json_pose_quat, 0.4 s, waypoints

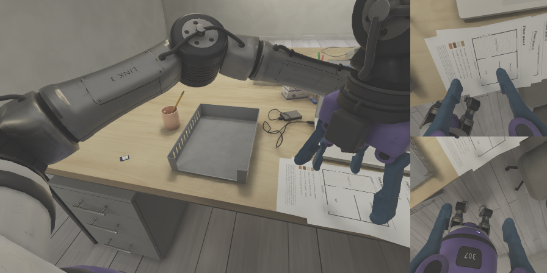R 444 31 276, 0 0 -100, 0 -100 0, 100. L 650 124 106, 7 -2 -100, 72 -69 7, 70. Camera 206 -53 519, 34 71 -62, 87 -49 -8
{"right": {"position": [0.444, 0.031, 0.276], "rotation": [0.000, 1.000, 0.000, 0.000], "gripper": 0.100}, "left": {"position": [0.650, 0.124, 0.106], "rotation": [0.023, 0.918, 0.396, 0.031], "gripper": 0.070}}

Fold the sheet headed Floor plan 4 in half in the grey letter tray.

{"left": {"position": [0.659, 0.103, 0.101], "rotation": [-0.014, 0.930, 0.366, 0.040]}}
